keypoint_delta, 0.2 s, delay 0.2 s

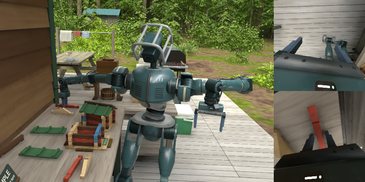R -581 700 1862, 0 100 1, 14 -1 99, 38. L 364 484 1048, 0 100 0, -96 0 28, 110. Base. Camera 722, 1 29 96, 100 -4 0

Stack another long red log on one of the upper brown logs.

R500504500500501500500501500 L500500500 B500500500
